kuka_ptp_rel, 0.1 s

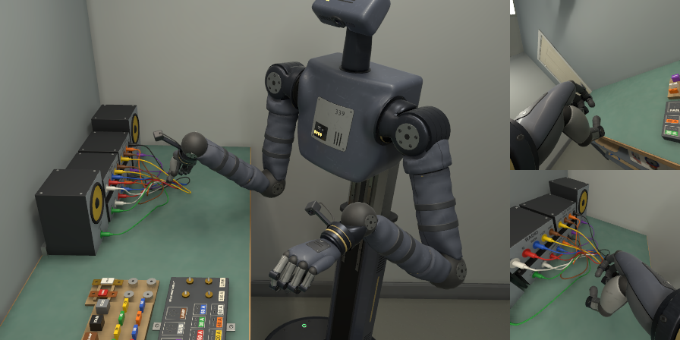R joints 5 -1 12 125 -53 -115 96, 371 -423 158, 33 -27 -91, -64 -77 0, 10, tips 17 29 106, 18 65 107, 6 44 74, -10 40 66, -22 39 60. L joints 2 27 -2 134 8 -62 23, 528 259 264, 58 0 -82, -82 0 -58, 9, tips 18 -30 106, 18 -65 108, 7 -43 74, -10 -40 66, -21 -39 59. Torso joints 832. Base. Camera 1036 760 929, -57 -66 -48, -76 64 2

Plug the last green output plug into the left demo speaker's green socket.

END
